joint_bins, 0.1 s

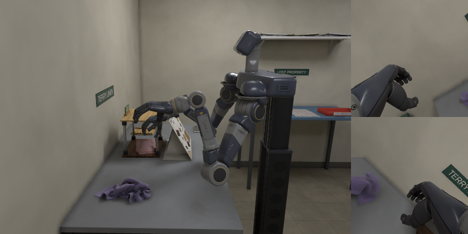R joints 44 36 -61 112 16 -73 21, 544 -144 1045, 32 3 -95, 93 19 32, 47, tips 15 16 124, 21 78 126, 4 78 125, -13 78 122, -28 80 109. L joints 34 43 -17 124 24 -90 5, 522 270 1222, 57 0 -82, -82 0 -57, 47, tips 15 -15 125, 21 -77 125, 4 -78 125, -12 -78 122, -28 -80 109. Torso joints 651. Base. Camera 376 1294 1508, 2 -97 -24, -100 -2 0

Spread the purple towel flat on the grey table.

120 127 125 116 127 134 129 125 128 128 128 128 128 128 128 128 128 128 128 128 128 128 128 128 128 128 128 128 128 128 125 128 128 128 128 128 128 128 128 128 128 128 128 128 128 128 128 128 128 128
